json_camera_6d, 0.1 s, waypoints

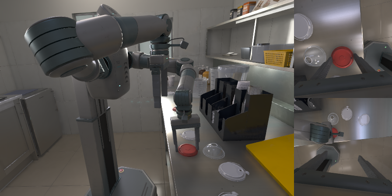R 56 2 623, 6 95 30, -28 30 -91, 128. L 195 244 783, 14 95 30, -99 12 7, 89. Base. Camera 494, -6 -95 -30
{"right": {"position": [0.056, 0.002, 0.623], "rotation": [0.960, 0.033, -0.279, -0.275, 0.304, -0.912], "gripper": 0.128}, "left": {"position": [0.195, 0.244, 0.783], "rotation": [-0.035, 0.303, -0.952, -0.990, 0.119, 0.074], "gripper": 0.089}, "base": [0.000, 0.000, 0.000]}

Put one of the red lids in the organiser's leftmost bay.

{"right": {"position": [0.056, 0.002, 0.623], "rotation": [0.960, 0.031, -0.279, -0.275, 0.304, -0.912], "gripper": 0.128}, "left": {"position": [0.195, 0.241, 0.783], "rotation": [-0.033, 0.302, -0.953, -0.990, 0.118, 0.072], "gripper": 0.087}, "base": [0.000, 0.000, 0.000]}
